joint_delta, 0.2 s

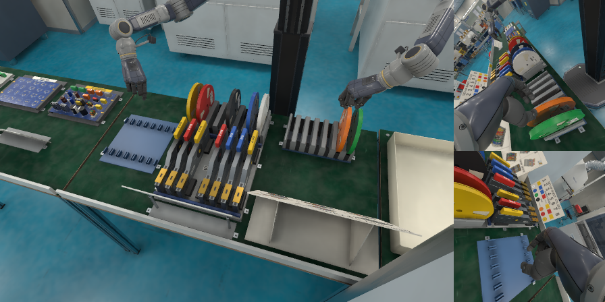R joints 89 59 -71 74 86 -75 -73, 444 -498 1013, 13 -13 -98, 71 71 0, 16, tips 15 25 124, 15 68 125, 6 43 74, -10 40 66, -21 39 59. L joints 86 88 -110 105 123 -63 -85, 331 279 1028, 0 -1 -100, -1 100 -1, 19, tips 15 -30 124, 23 -64 125, 6 -64 125, -10 -40 66, -21 -39 60. Torso joints 709. Base. Camera 1101 116 1716, -55 -23 -80, -31 95 -7

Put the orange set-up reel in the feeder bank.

R500502501502501498502499t500500500i500499500m500500500r500500499l500500500 L494480474483482516485499t500500500i500500500r500500500l500500500 T498 B500500500
